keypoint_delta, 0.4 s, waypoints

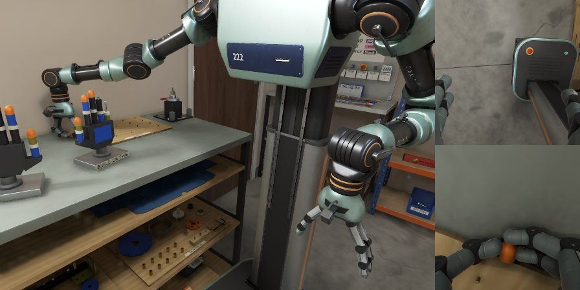R -579 374 995, 5 100 -1, -97 5 22, 6, tips 0 -14 129, 12 4 129, -12 14 131. L 265 407 461, 0 100 0, -68 0 74, 126, tips 0 75 145, 12 -74 147, -12 -74 147. Base. Camera 1226, 1 36 93, 100 -4 0

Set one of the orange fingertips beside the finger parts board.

R505470511482498468491496467t500502499i500500500m500495498 L500500500 B500500500
